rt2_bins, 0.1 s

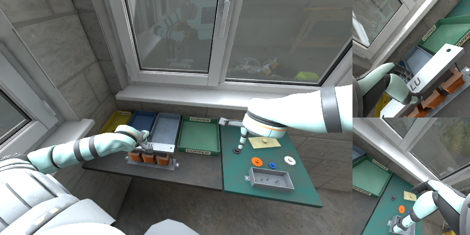R 463 6 303, 0 0 -100, 100 0 0, 81, tips 13 -10 103, 18 89 104, 3 90 105. L 356 360 143, 0 0 -100, -93 -36 0, 34, tips 13 -15 105, 18 -61 105, 4 -62 105. Base. Camera 99 44 682, 62 37 -69, 49 -87 -3

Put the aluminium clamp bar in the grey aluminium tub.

0 128 128 128 128 128 128 0 128 128 128 128 128 128 128 128 128 132 128 134 127 128 140 196 128 128 127 128 128 128 128 128 128 128 128 128
